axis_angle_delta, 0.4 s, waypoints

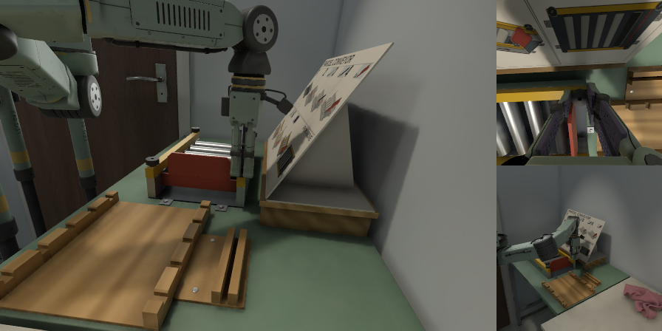R 676 -90 88, 1 0 -100, -2 -100 0, 25. Base. Camera 734 -555 268, -10 93 -36, 99 13 7

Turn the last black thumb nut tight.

position: -0.2 0.0 0.0; rotation: 0.00 0.01 -1.00 47.1; gripper: 3.5
base: 0.0 0.0 0.0
